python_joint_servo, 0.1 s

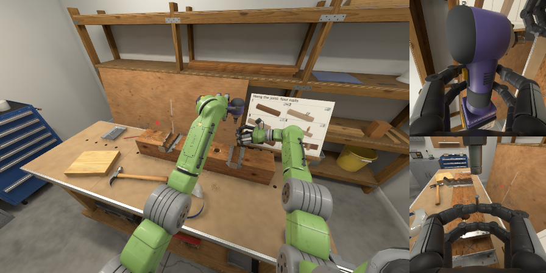R joints 23 26 68 2 102 -101 38, 710 -213 243, 49 81 -32, 86 -51 2, 0, tips 18 -7 131, 18 7 131, -18 6 131, -18 -6 131. L joints -29 28 66 35 12 -71 29, 744 -136 398, 87 -34 -37, -36 9 -93, 45, tips 19 38 146, 18 -23 145, -18 -24 146, -18 32 146. Torso joints 747. Base. Camera 121 -13 706, 78 -4 -62, -5 -100 -1
right.servo_j([0.400, 0.454, 1.194, 0.031, 1.774, -1.769, 0.668])
right.gripper.move(0.000)
right.move_thumb(0.018, -0.007, 0.131)
right.move_index(0.018, 0.007, 0.131)
right.move_middle(-0.018, 0.006, 0.131)
right.move_ring(-0.018, -0.006, 0.131)
left.servo_j([-0.500, 0.482, 1.157, 0.602, 0.205, -1.238, 0.505])
left.gripper.move(0.045)
left.move_thumb(0.019, 0.038, 0.146)
left.move_index(0.018, -0.023, 0.145)
left.move_middle(-0.018, -0.024, 0.146)
left.move_ring(-0.018, 0.032, 0.146)
torso.move(0.747)
base.move(0.000, 0.000, 0.000)

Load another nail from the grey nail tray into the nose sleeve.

right.servo_j([0.412, 0.447, 1.202, 0.030, 1.786, -1.781, 0.669])
right.move_thumb(0.018, -0.003, 0.127)
right.move_index(0.018, -0.001, 0.126)
right.move_middle(-0.018, -0.002, 0.126)
right.move_ring(-0.018, 0.002, 0.126)
left.servo_j([-0.514, 0.485, 1.163, 0.602, 0.194, -1.249, 0.514])
left.gripper.move(0.030)
left.move_thumb(0.018, 0.008, 0.137)
left.move_index(0.015, 0.010, 0.129)
left.move_middle(-0.021, 0.011, 0.129)
left.move_ring(-0.021, -0.013, 0.126)
base.move(0.001, 0.001, 0.001)
